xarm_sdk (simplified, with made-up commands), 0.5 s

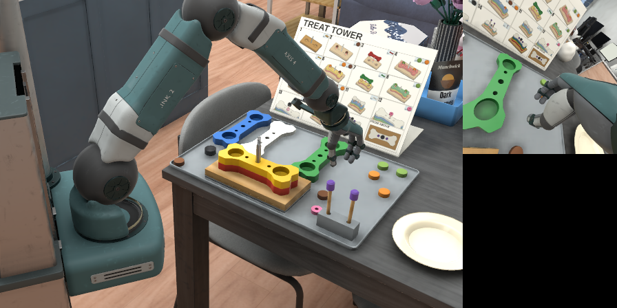R 644 135 75, -4 -1 -100, 98 20 -4, 34, tips 15 23 124, 23 73 125, 6 72 125. Base. Camera -29 -864 834, 30 79 -54, 94 -35 2
arm.set_servo_cartesian([643.6, 135.1, 75.3, -177.5, 0.0, 101.5])
arm.set_gripper_position(305)
arm.move_thumb(15.0, 22.9, 124.0)
arm.move_index(23.3, 72.6, 125.5)
arm.move_middle(6.5, 72.2, 124.9)
base.move(0.0, 0.0, 0.0)

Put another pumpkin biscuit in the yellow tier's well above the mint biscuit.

arm.set_servo_cartesian([736.0, 126.2, 47.1, -179.7, 0.1, 99.3])
arm.set_gripper_position(342)
arm.move_thumb(14.6, 20.0, 124.9)
arm.move_index(23.5, 73.7, 126.0)
arm.move_middle(6.5, 73.5, 125.5)
